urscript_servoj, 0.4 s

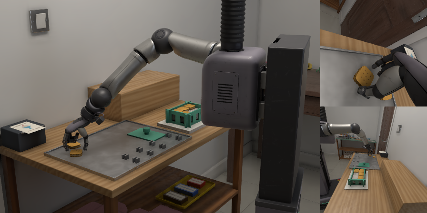R joints 105 17 40 82 73 20 -121, 592 -14 832, 0 0 -100, 90 45 0, 33, tips 13 8 104, 12 70 105, 6 37 63, -8 34 55. Torso joints 767. Base. Camera -209 1184 1421, 36 -89 -30, -93 -37 -1
servoj([1.8313, 0.3008, 0.7029, 1.4373, 1.2755, 0.3460, -2.1047])
rq_move(152)
set_thumb([0.013, 0.008, 0.104])
set_index([0.012, 0.070, 0.105])
set_middle([0.006, 0.037, 0.063])
set_ring([-0.008, 0.034, 0.055])
set_torso([0.767])
set_base([0.000, 0.000, 0.0000])

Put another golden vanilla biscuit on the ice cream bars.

servoj([1.8037, 0.2950, 0.7022, 1.4208, 1.2321, 0.3386, -2.0705])
rq_move(150)
set_middle([0.006, 0.037, 0.062])
